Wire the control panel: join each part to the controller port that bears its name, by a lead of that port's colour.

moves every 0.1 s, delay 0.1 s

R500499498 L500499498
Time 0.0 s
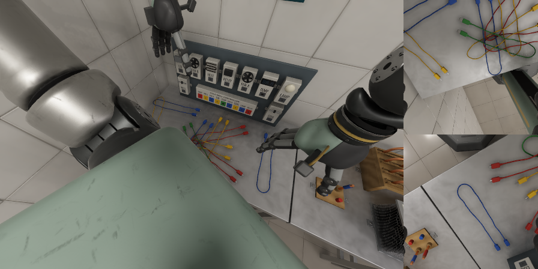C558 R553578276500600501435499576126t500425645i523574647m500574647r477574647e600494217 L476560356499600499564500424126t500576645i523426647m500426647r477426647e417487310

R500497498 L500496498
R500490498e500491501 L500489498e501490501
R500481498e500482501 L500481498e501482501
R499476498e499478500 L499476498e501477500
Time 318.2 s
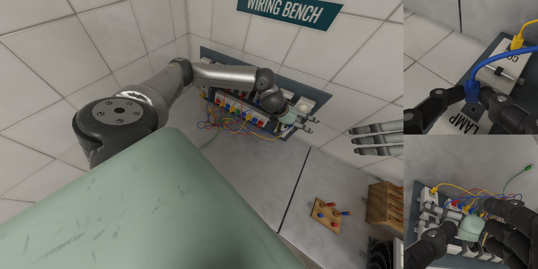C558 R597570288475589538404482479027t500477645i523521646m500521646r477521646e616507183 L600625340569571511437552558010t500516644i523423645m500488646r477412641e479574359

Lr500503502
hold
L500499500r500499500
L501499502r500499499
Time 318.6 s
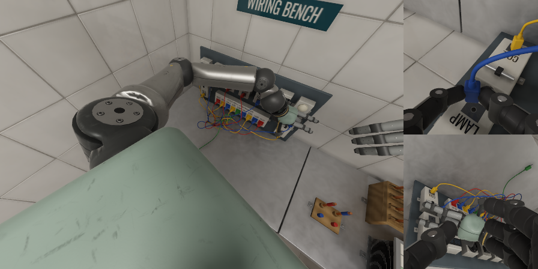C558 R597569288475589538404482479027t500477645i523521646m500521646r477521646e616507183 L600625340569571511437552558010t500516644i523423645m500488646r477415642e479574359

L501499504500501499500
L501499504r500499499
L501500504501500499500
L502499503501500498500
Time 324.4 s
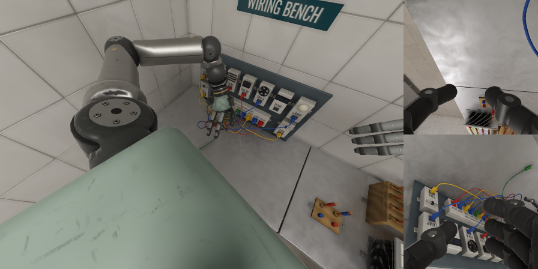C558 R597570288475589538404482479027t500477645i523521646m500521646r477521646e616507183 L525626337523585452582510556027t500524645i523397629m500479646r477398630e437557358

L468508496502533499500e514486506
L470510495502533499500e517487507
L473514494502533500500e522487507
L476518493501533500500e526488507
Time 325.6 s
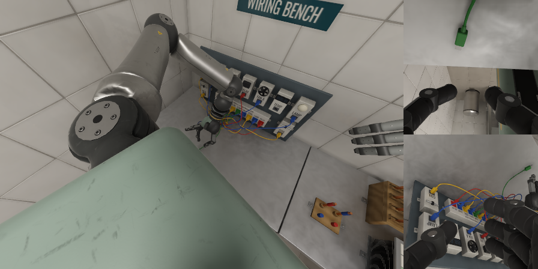C558 R597569288475589538404482479027t500477645i523521646m500521646r477521646e616507183 L498656333458586471563505422027t500524645i523397629m500479646r477398630e474548363

L498525502500525499500
L499519502500518499500
L499513501500512499500
L499506500500506500500
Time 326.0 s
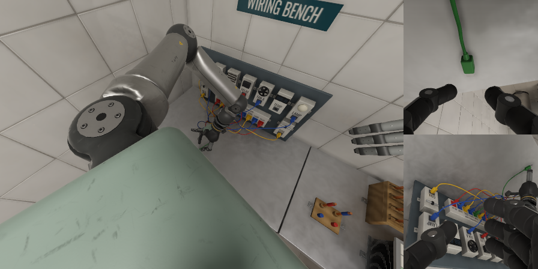C558 R597570288475589538404482479027t500477645i523521646m500521646r477521646e616507183 L498666334452586485534503406027t500524645i523397629m500479646r477398630e484552361

L499501500500502500500
L499499499
hold
L499500499
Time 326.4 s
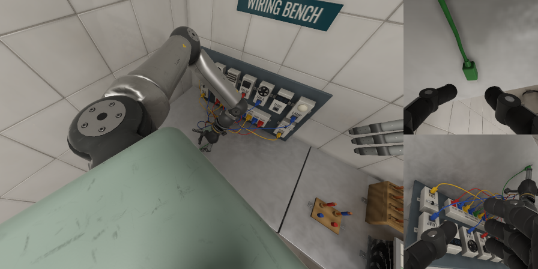C558 R597569288475589538404482479027t500477645i523521646m500521646r477521646e616507183 L498667334451586487530503405027t500524645i523397629m500479646r477398630e484553361

L495504499501501499500
L490510499
L487516499501501500500
L488519499501501500500
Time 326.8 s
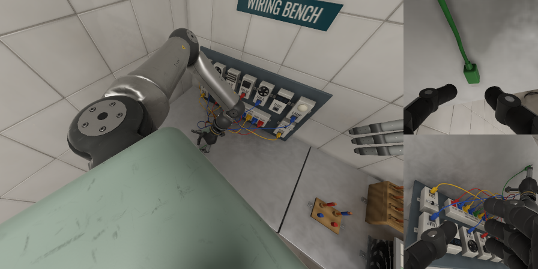C558 R597570288475589538404482479027t500477645i523521646m500521646r477521646e616507183 L494671334451586488529504404027t500524645i523397629m500479646r477398630e483555361

L494517499
L497514499t500499500m500501500
L500508499t500495500m500505500
L500503499
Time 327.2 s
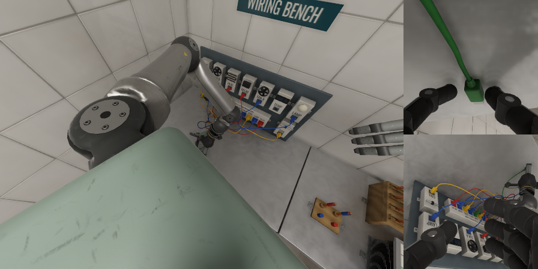C558 R597570288475589538404482479027t500477645i523521646m500521646r477521646e616507183 L493677334451587489528504404026t500523645i523397629m500479646r477398630e484559361

hold
L499502501t500496500m500505500
Lt500496500m500505500
Lt500496500
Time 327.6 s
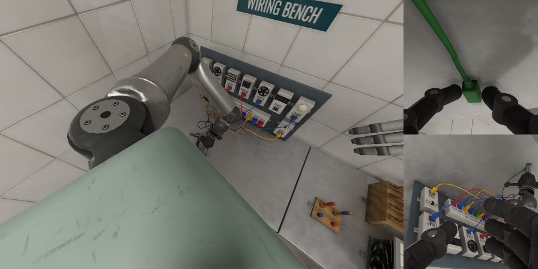C558 R597570288475589538404482479027t500477645i523521646m500521646r477521646e616507184 L493677334451587489528503404018t500520645i523397629m500484646r477398630e484559361

L499501502t500496500m500505500
L499500501t500495500m500505500
L499498501t500494498i500501501m500510496
L499495501t500480491i500505504m500529483r500502502
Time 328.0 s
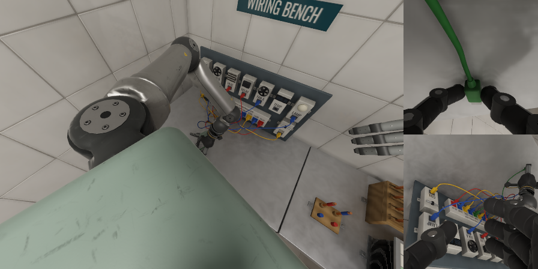C558 R597570288475589538404482479027t500477645i523521646m500521646r477521646e616507184 L493677334451587489528503404013t500518645i523397629m500488647r477398630e484559361

L499490500t500470483i500506505m500542468r500506505
L499486499t500475487i500506505m500535477r500508507
L499483498t500481491i500506505m500527485r500508506
L500483498t500484493i500506505m500523488r500507505e500488501
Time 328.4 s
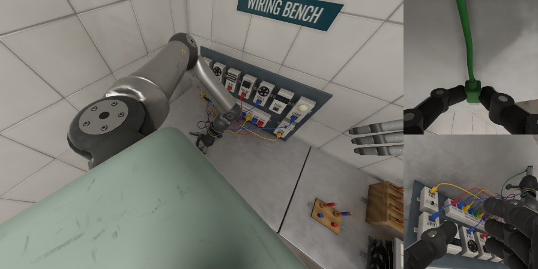C558 R597569288475589538404482479027t500477645i523521646m500521646r477521646e616507183 L493673334452587489528504404009t500517644i523403634m500490645r477404635e482557361

L500490499i500507505r500506504
Li500507504m500524488
Li500507504
L499499499i500507504
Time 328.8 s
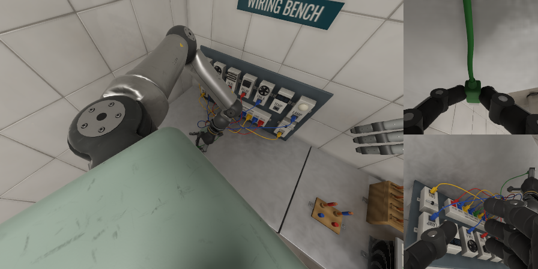C558 R597568288475589538404482479027t500477645i523521646m500521646r477521646e616506183 L493668334451587489528504404010t500517644i523411639m500489646r477415642e482552362

L499497499i500507504
L501490500500498500500i500507504
L504481500500495500500
L508469501500490500500i500504502
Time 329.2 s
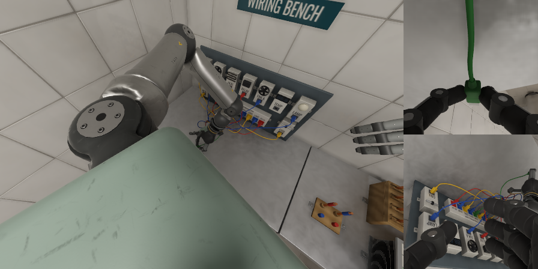C558 R597569288475589538404482479027t500477645i523521646m500521646r477521646e616506183 L493665334452587488530504405010t500517644i523418644m500489646r477415643e481551362

L513459502500484500500
L518457503499477500500t500482492m500527486
L523459505499470500500t500479490i500502500m500531482
L525470505499468500500t500475488i500501500m500536478
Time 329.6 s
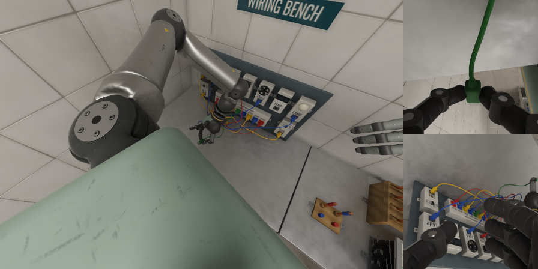C558 R597569288475589538404482479027t500477645i523521646m500521646r477521646e616506183 L501647336459587472561504421010t500517644i523422645m500489646r477415643e471542363

L527480505500467500500t500472485m500539473e489495501
L526488505500467500500t500469482m500543468
L525491505500467500500t500473485m500539473r500496498
L525492504499467500500t500470483m500543469
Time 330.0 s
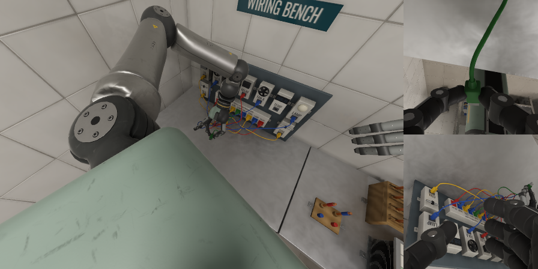C558 R597570288475589538404482479027t500477645i523521646m500521646r477521646e616507183 L512642338475587458589504454009t500516644i523422645m500489646r477415643e467542363

L525491504499467499500t500467480m500546463
L525491504500466499500t500470483i500501500m500543468
L525492503500466500500i500501501m500542469r500501500
L525492503500467500500m500543469r500501500
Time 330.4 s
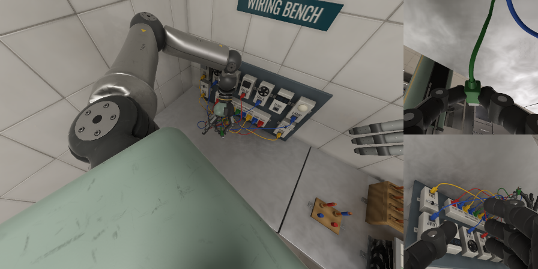C558 R597569288475589538404482479027t500477645i523521646m500521646r477521646e616507183 L524639340498587451600503503009t500516644i523423645m500489646r477412641e458545363

L525491503500467500500m500542469r500502501e482503499
L525491503500467499500t500476488i500502501m500536477r500505503
L526491502500466499500t500473486i500501500m500539473
L525491502500466500500t500478489i500502500m500533480
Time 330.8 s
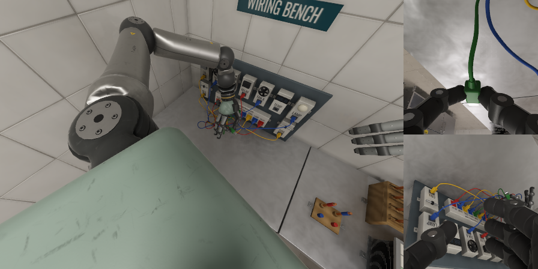C558 R597570288475589538404482479027t500477645i523521646m500521646r477521646e616507183 L537635342525587458583503556009t500516644i523424646m500489646r477416643e448548362

L525491502500467500500t500484493m500526487
L526491501500467499500t500483493i500499500m500526486
L527491501500467499500t500485494m500524488r500500499
L526491501500467500500t500481492i500498499m500529484r500499499e509499502
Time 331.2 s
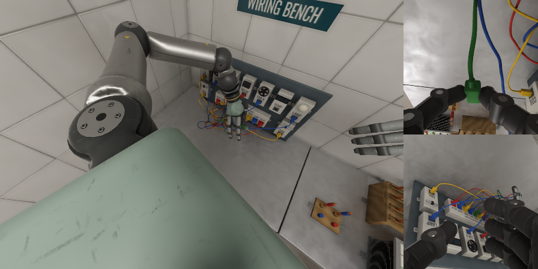C558 R597570288475589538404482479027t500477645i523521646m500521646r477521646e616507183 L549632343542587475547503588010t500517644i523424646m500489646r477419644e446550361

L526491501499466500500t500484493m500524487r500500499e517497502
L527491501500466500500t500480491m500529484r500503501e524497504
L527491501500467500500t500477489m500533480e532496504
L527492500500466500500t500474486i500499500m500538475r500503502e540494503
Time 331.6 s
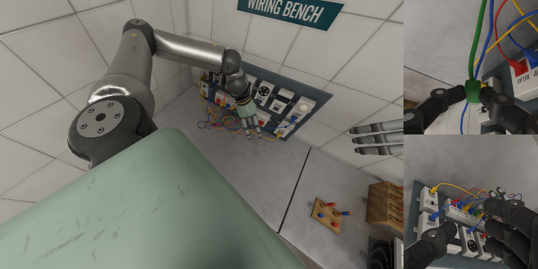C558 R597569288475589538404482479027t500477645i523521646m500521646r477521646e616507183 L560629345549587496504503600010t500517644i523423645m500489646r477420644e452549362

L527492500500467500500t500471484m500541471r500502501
L528490500500467500500t500468481m500545465
L526489500500469500500t500467480m500546463
L515493500500481500500
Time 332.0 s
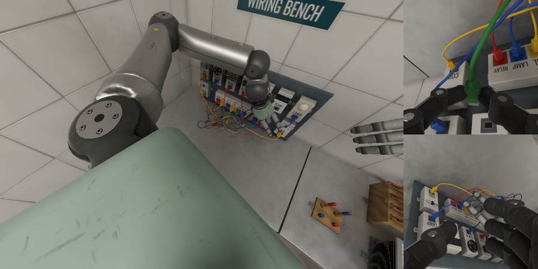C558 R597568288475589538404482479027t500477645i523521646m500521646r477521646e616506183 L573624347544587522452502587009t500516644i523422645m500489646r477423645e476544362

hold
L498499499500499500500t500470482i500501500m500544466
Lt500475487i500503501m500538475r500503501
Lt500480491i500506502m500531482r500505502
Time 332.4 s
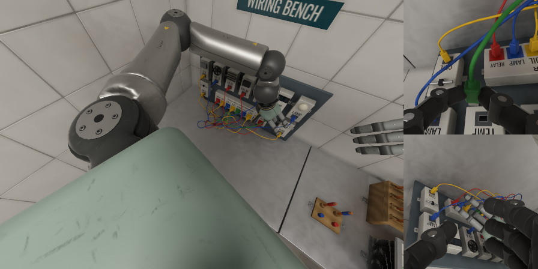C558 R597568288475589538404482479027t500477645i523521646m500521646r477521646e616506183 L574623347542587525446502584009t500516644i523423645m500489646r477423645e480543362

L499500500t500485494i500504502m500524488
L501500500500498500500i500501500r500501500
L510497502500489500500i500498499r500498499
L519494506500482500500
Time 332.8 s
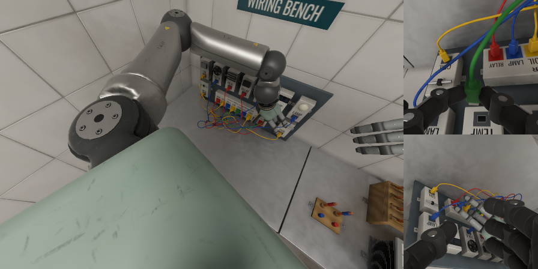C558 R597568288475589538404482479027t500477645i523521646m500521646r477521646e616506183 L576623348541587528440502580010t500517644i523426646m500489646r477426646e484543361

L521498510500486500500t500482492i500497499m500527485r500497499
L516503512500493500500t500484493m500524487
L506503508
Li500499500
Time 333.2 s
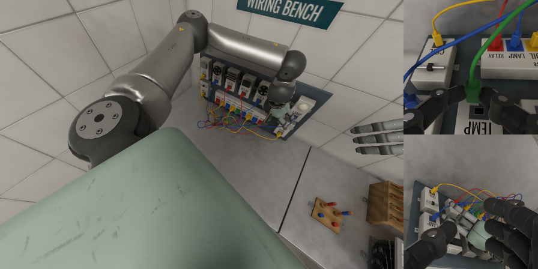C558 R597569288475589538404482479027t500477645i523521646m500521646r477521646e615506183 L582623352536587533430502571010t500517644i523423645m500489646r477423646e491543359

Lr500499500
L499498499
hold
hold
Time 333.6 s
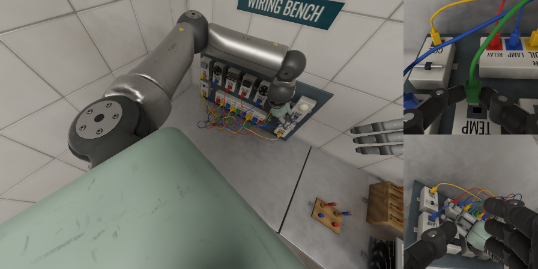C558 R597568288475589538404482479027t500477645i523521646m500521646r477521646e616506183 L583623353537587533430502572010t500517644i523423645m500489646r477422645e492543359

L500500501
L501499503
L501499504
L501499504500500499500
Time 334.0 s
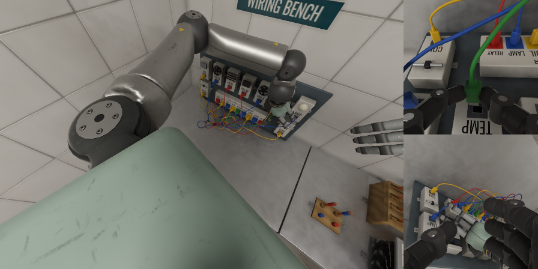C558 R597569288475589538404482479027t500477645i523521646m500521646r477521646e615506183 L583623354536587533430502572010t500517644i523423645m500489646r477422645e491543359

L501499504
L501499504
L501499503
L501499503
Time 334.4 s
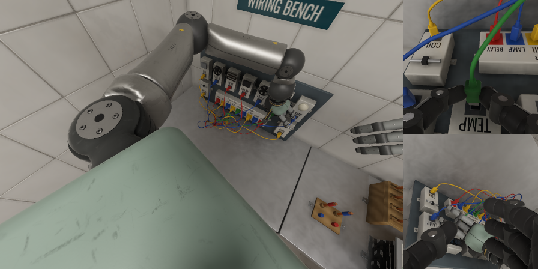C558 R597569288475589538404482479027t500477645i523521646m500521646r477521646e616506183 L584623356537587533430503572010t500517644i523423645m500489646r477422645e491544359

L502499504
L503499504
L503499503
L502499503
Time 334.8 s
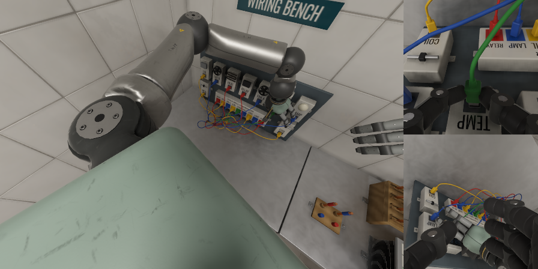C558 R597568288475589538404482479027t500477645i523521646m500521646r477521646e616506183 L586623358537587533430503572010t500517644i523423645m500489646r477422645e492544359

L502499504
L503499504
L503499503t500482492m500527485
L504499504500500499500t500479490m500532481
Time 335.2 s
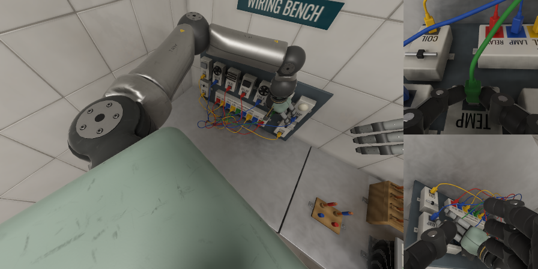C558 R597568288475589538404482479027t500477645i523521646m500521646r477521646e616506183 L587623359537587532430503572010t500517644i523423645m500489646r477422645e492544359

L504500505t500475488m500536477
L505500506t500472485m500540472
L505500506t500470482m500543467
L506501507t500467480m500546463
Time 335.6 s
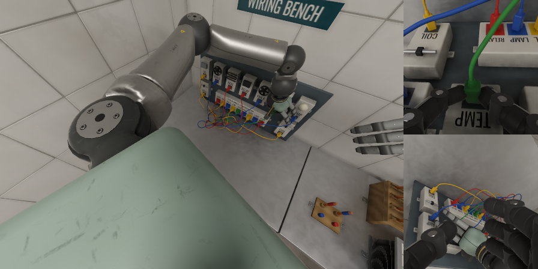C558 R597568288475589538404482479027t500477645i523521646m500521646r477521646e616506184 L588623361537587532430503572009t500516644i523423645m500489646r477422645e493545359

L507501508
L507501509e505497498
L507502509e505497498
L508501509e503502499
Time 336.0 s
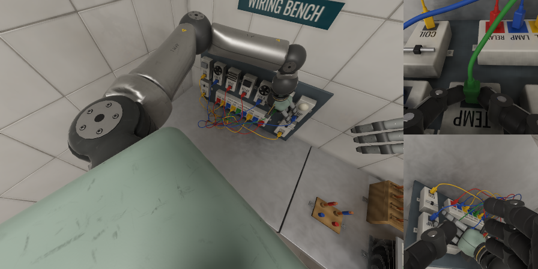C558 R597568289475589538404482479027t500477645i523521646m500521646r477521646e617506185 L589623362537587532431503572008t500515643i523423645m500489646r477422645e494543359

L509501511e505502499
L510502513
R502501502 L502501502500500500500
hold
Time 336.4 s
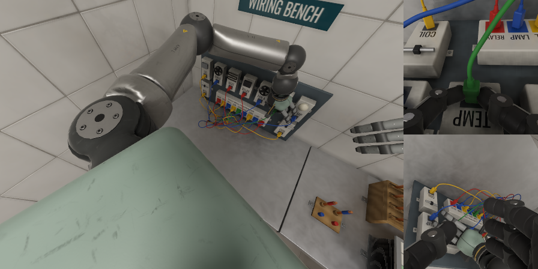C558 R598568289475589538404483478027t500477645i523521646m500521646r477521646e617507185 L590624363537587531431503572008t500515643i523423645m500489646r477422645e495544360

hold
R499499500 L502501502
hold
hold
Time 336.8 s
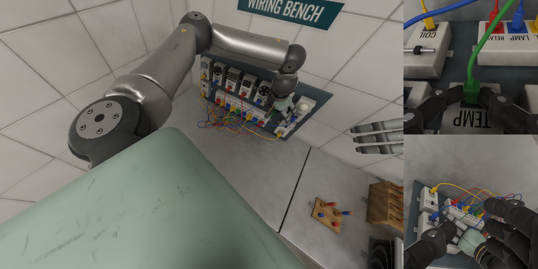C558 R597568289475589538404482479027t500477645i523521646m500521646r477521646e616506184 L589624362536588531431503572008t500515643i523423645m500489646r477422645e494544359

L503501502501499499500
hold
L502501501500500499500
hold
